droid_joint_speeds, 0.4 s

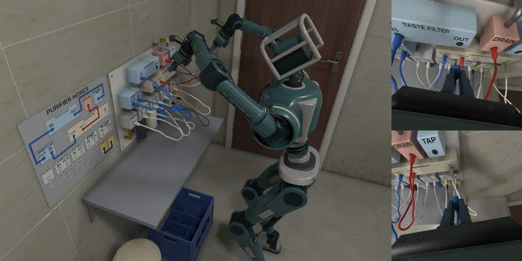R joints 134 52 -95 103 97 -86 44, 491 -226 1246, 60 7 -80, 13 -99 1, 13. L joints 131 13 -106 74 98 -72 55, 588 21 1229, 63 -8 -78, -11 -99 0, 13. Torso joints 375. Base. Camera -32 1199 1763, 32 -77 -56, -92 -39 1

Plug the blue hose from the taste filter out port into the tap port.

[0.00, 0.00, 0.00, 0.00, 0.00, 0.00, 0.00, 1.00, -0.09, -0.06, -0.01, -0.17, -0.04, 0.05, -0.11, 1.00, 0.000, 0.000, 0.000, 0.000]
